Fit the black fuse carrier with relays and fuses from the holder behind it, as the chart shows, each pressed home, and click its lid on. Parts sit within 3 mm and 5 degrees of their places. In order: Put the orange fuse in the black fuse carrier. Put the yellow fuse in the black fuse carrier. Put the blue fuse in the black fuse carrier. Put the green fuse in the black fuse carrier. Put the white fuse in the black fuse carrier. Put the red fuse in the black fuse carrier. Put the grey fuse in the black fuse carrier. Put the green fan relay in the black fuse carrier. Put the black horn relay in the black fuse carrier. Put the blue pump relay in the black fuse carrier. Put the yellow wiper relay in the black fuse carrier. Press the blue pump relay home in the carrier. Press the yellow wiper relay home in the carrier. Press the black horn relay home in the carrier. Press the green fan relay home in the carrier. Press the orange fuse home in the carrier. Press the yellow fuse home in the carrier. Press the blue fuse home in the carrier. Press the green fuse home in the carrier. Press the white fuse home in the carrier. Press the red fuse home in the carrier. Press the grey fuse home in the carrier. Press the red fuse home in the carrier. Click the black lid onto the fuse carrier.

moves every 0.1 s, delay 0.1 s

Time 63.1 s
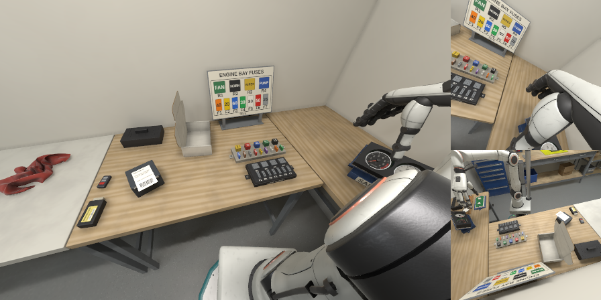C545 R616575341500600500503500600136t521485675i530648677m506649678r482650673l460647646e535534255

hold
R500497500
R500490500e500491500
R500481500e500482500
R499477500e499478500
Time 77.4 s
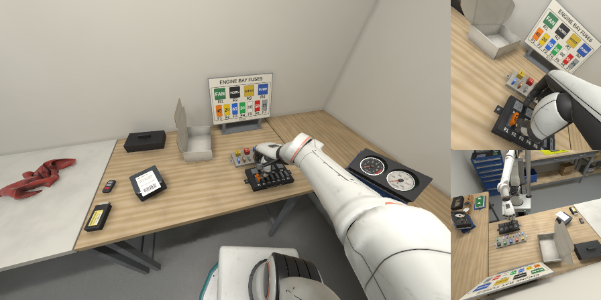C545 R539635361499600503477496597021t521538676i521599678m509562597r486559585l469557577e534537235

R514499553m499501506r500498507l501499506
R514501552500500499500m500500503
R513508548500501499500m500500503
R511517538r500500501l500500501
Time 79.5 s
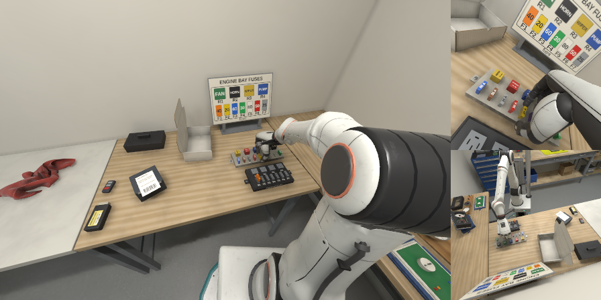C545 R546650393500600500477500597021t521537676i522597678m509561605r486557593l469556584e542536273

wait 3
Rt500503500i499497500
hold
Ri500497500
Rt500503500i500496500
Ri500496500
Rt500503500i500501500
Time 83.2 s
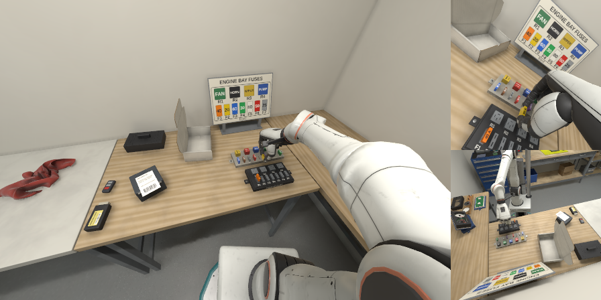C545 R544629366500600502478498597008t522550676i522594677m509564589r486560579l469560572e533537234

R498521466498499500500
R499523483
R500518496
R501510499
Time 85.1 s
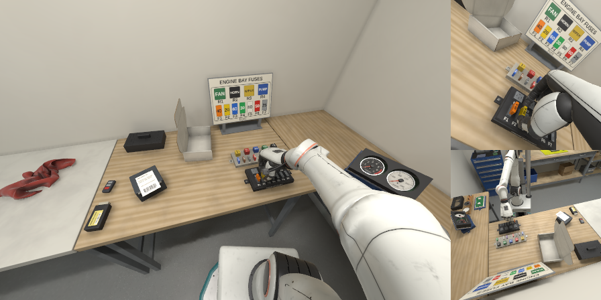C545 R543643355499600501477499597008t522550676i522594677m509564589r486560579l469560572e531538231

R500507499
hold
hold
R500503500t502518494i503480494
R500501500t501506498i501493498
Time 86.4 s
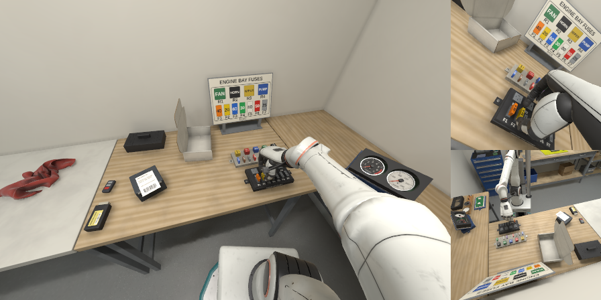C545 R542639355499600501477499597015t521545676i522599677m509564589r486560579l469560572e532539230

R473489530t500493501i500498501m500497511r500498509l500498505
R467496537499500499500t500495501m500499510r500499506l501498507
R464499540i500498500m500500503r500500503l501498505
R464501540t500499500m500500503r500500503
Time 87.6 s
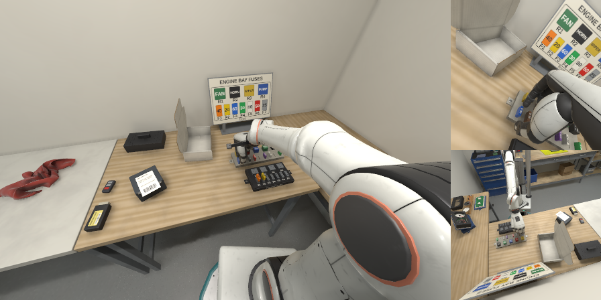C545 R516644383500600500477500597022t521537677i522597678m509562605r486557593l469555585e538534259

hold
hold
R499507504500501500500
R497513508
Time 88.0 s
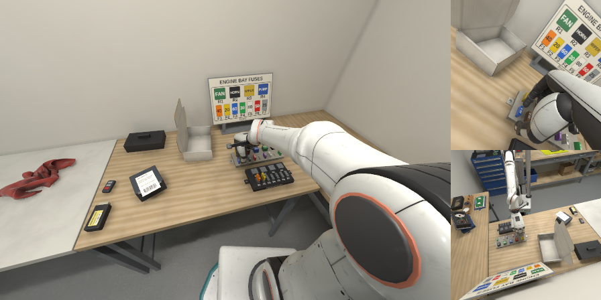C545 R516645384500600500477500597022t521537677i522597678m509562605r486557593l469555585e538534261

R498515506500501500500
R500511502
hold
R501501499
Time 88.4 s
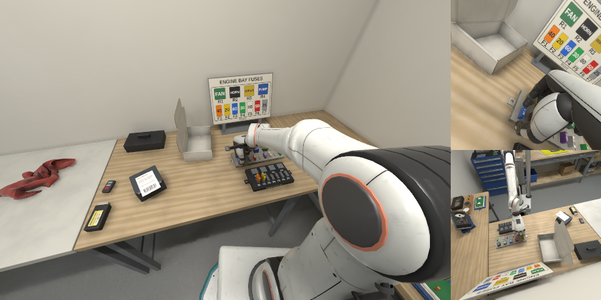C545 R515650386500600500478500598021t521537677i522597678m509562605r486557593l469555585e538534265

hold
hold
Rt500503500i499498500
Rt500505500i499496500
Ri500496500
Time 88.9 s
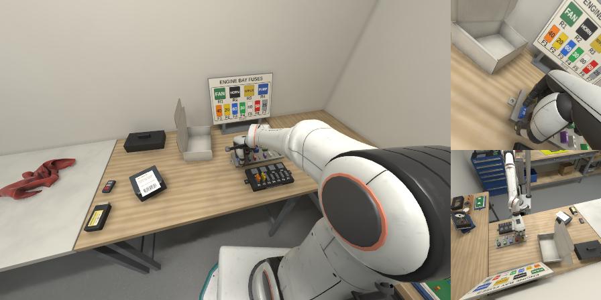C545 R515650386500600500478500598020t521538677i521596678m509562605r486557593l469555585e538534265

Rt500504500i500495500
Rt500504500i500501500
R500500499t500504500i500501500
Rt500504500
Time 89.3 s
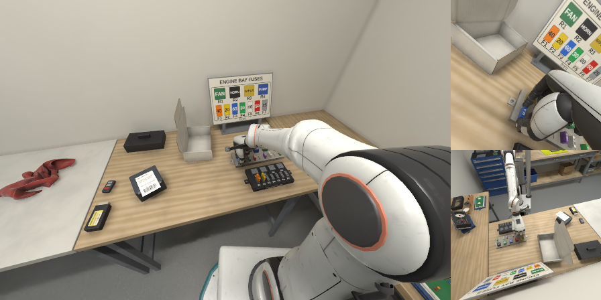C545 R515650386500600500478500598014t521543677i521595678m509562605r486557593l469555585e538534265

Rt500504500
Rt500504500
Rt500504500
Rt501508497i501489497m500500498r500500499l501500498
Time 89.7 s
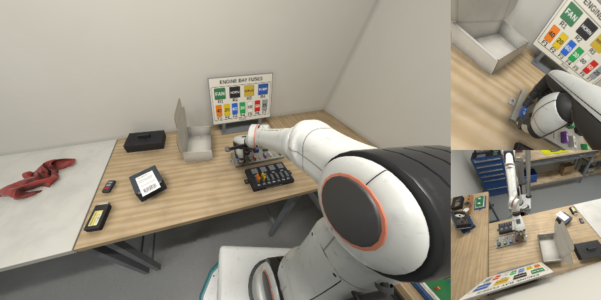C545 R515650385500600500478500598010t522548677i522596678m509562606r486557593l469555585e538534265

Rt502518494i503479494m500499495r500500496l501501496
Rt502526490i504470491
Ri504473491m500500495r500500496l501501496
Rm500500495r500500496l501501496
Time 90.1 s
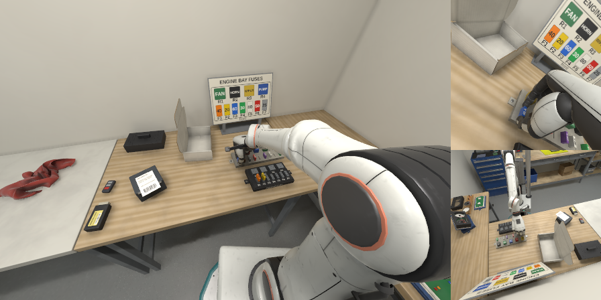C545 R515650386500600500478500598007t522549676i522593678m509561601r486557589l470556581e538534265

Rr500500496
Rm500500496r499501496l500501497
Rm500500496r499501496l500501497
R501498499
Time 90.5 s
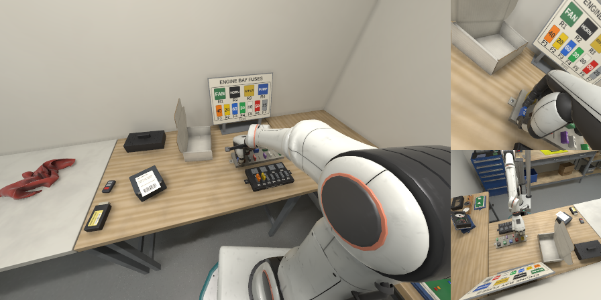C545 R515650386500600500478500598007t522549676i522593678m509562595r486558584l470558576e538534265

R501493499m500500496r500501496l500501497
R501486499
R500478499m500501497r500502498l500501497
R501471499
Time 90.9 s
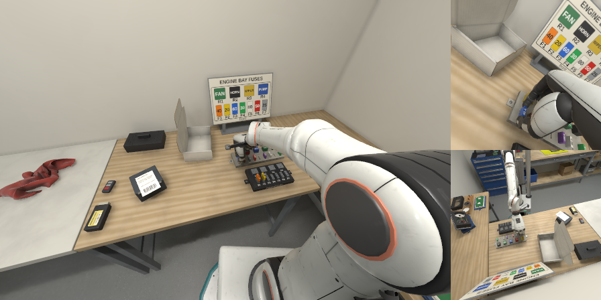C545 R515645385500600500478500598007t522549676i522593678m509562591r486559581l469559573e538534262

R506464495m500502498r499502499
R513461489
R524472479
R533487470
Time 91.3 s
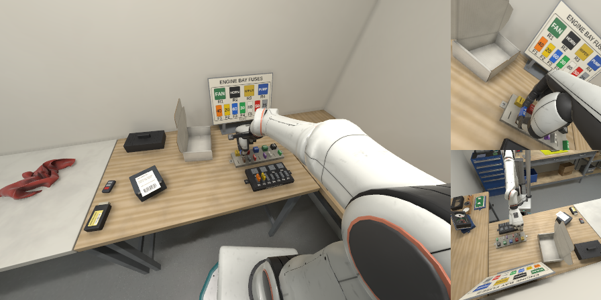C545 R521631381500600501478499598008t522549676i522593678m509564589r485560580l469559572e539534251

R538497465
R539500465
R539501465499499500500
R538502467
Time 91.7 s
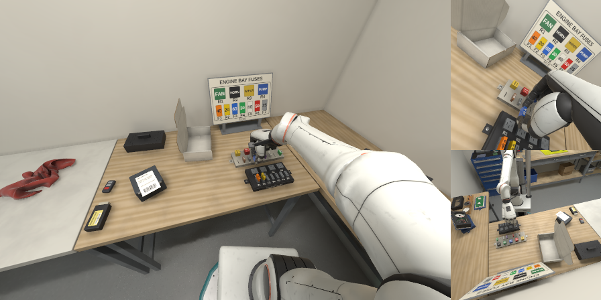C545 R537630366499600501478499598008t522549676i522593678m509564589r485560580l469559572e535537236

R534511470
R527519476
R516523486
R507520495
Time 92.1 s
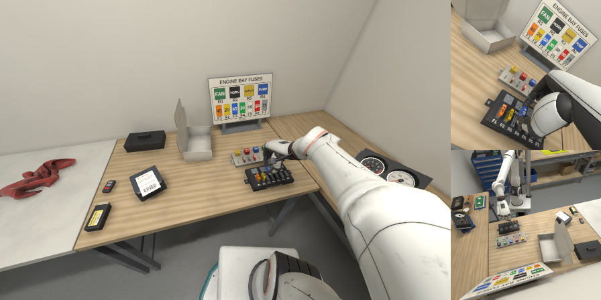C545 R549636356499600501478499597008t522549676i522593678m509564589r485560580l469559572e530538232

R502512499
hold
hold
R500502500500501499500
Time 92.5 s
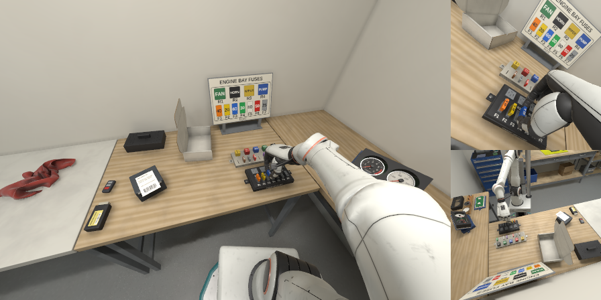C545 R549639356500600500478500597008t522549676i522593678m509564589r485560580l469559572e530538234

R500504500501502499500
R500505500
R500505500
R500507499
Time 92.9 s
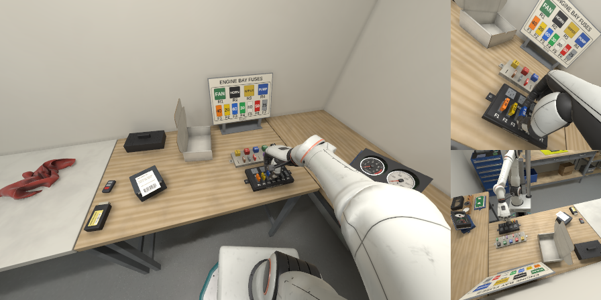C545 R549641356501600501479499598008t522549676i522593678m509564589r485560580l469559572e531538234

R500507499
R501506500
R500507499
R500506499
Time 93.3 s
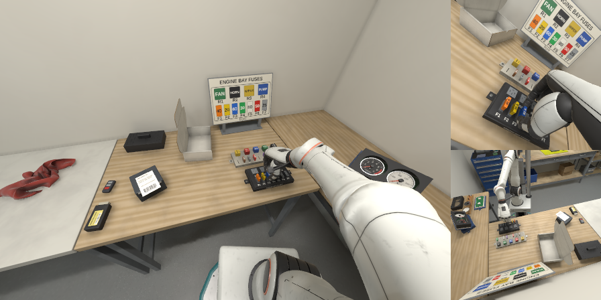C545 R549643356501600501479499598008t522549676i522593677m509564589r485560580l469559572e531537235

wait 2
R501502500t502513496i502486497
R501501500t500501500i500499500
Rt500499500i500501500
R500500500t500499500i500502500
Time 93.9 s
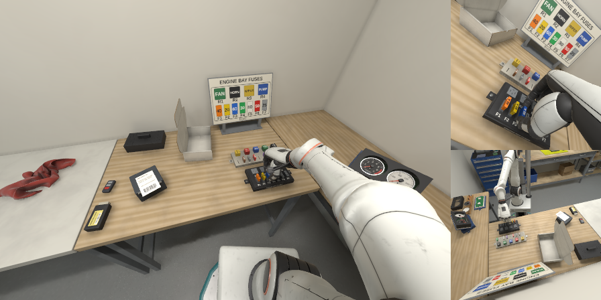C545 R549643356501600501479499598011t522547676i522594678m509564589r485560580l469559572e531537235

R500499500t500498500i500502500
R501496500t500498500i500502500
R501490500t500496500i500503500
R502485502t500495500m500499503r500499502l500499502
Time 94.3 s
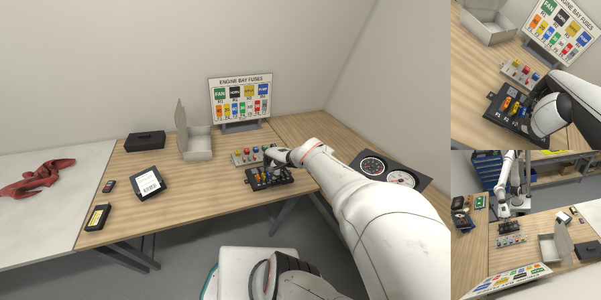C545 R549641356501600501479499598015t521545676i522597678m509564589r485560580l469559572e531538234

R507482511t500493500i500501500m500499508l501498505
R514482522t500494500i500499500m500499508r501498509l501496506
R523488534i500498500m500500509r501499506l501498507
R527496541m500502505r500499504
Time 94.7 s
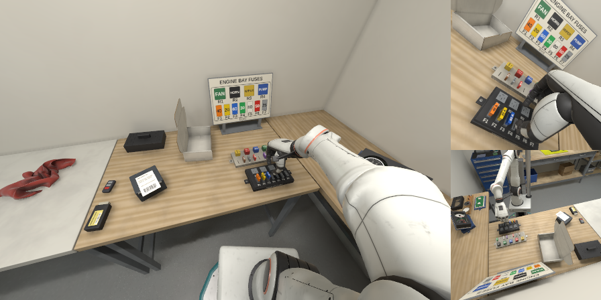C545 R555635365501600501479500598021t521537676i522598678m509563598r486558587l469556578e533536242

R529499545500499500500t500499500m500500503r499500503l500500504
R530499546m499500503
R530499545501499500500r500500503l501500502
R529501543m500500503r500500503l501500502
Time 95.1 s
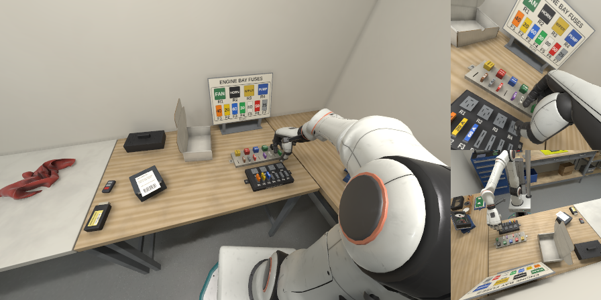C545 R567635385500600499478501597022t521537676i522597678m509563602r486558590l469556582e542534265

R526509539i499500500r500500503l501500502
R522517533501500500500m500499502
R513521518m500499502r500499502
R504519506
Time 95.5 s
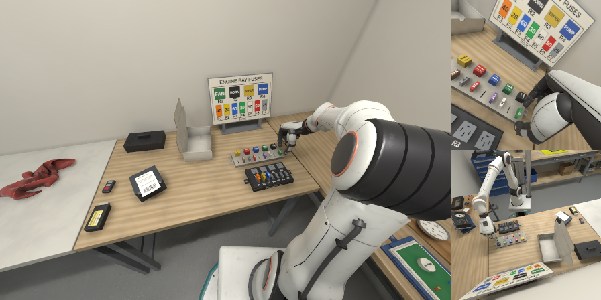C545 R576641398499600498477502597022t521537676i521597678m509562605r486558593l470556584e549538280

R500511500
R499503499
hold
hold
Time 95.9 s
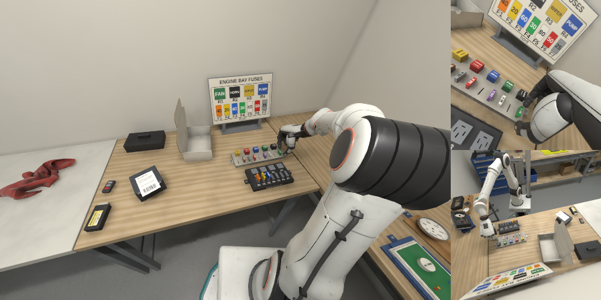C545 R576644399500600500477500597021t521537676i521597678m509562605r486557594l470556584e550538281

hold
hold
R499499498
hold
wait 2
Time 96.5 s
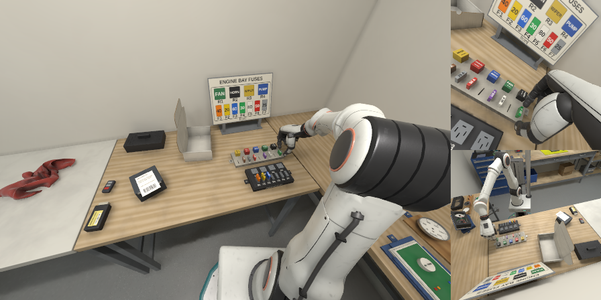C545 R576644399500600500477500597021t521537676i521597678m509562605r486557594l470556584e550538281

R499507503
R498514507500501500500
R498515506
R500511502
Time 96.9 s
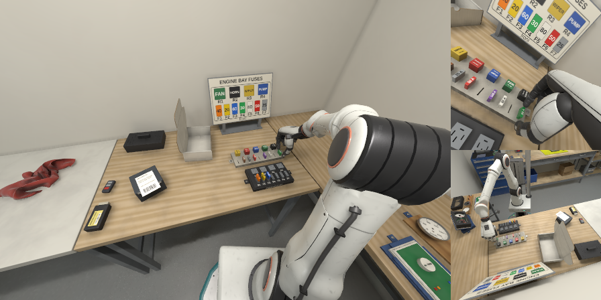C545 R575649401500600499478501598021t521537676i521597678m509562605r486557594l470556584e551539284

hold
R500501498
hold
hold
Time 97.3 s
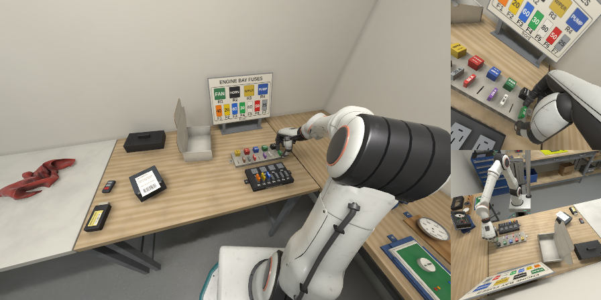C545 R576650401500600500478500598021t521537676i521597678m509562605r486557594l470556584e551540285

Rt500502500i500497500
Rt500504500i500495500
hold
Rt500504500i500500499
Rt500503500i500501500
